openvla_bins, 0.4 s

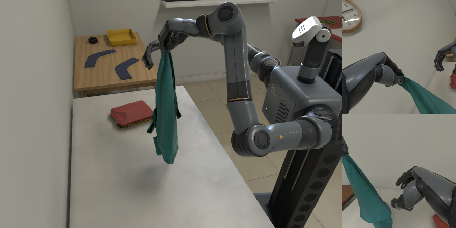R -53 -204 1086, 7 97 -25, -95 -1 -30, 41, tips 17 18 124, 26 75 125, 6 76 125, -15 76 121. L -14 -218 869, -50 61 61, 82 57 10, 0, tips 15 -40 125, 24 -53 126, 6 -52 126, -13 -48 121. Base. Camera 1671, 2 -81 -58

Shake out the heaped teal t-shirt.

128 128 128 128 128 128 110 128 128 128 128 128 128 128 128 128 128 128 128 128 128 128 128 128 128 0 128 128 128 128 128 128 128 128 128 128 128 128 128 128 128
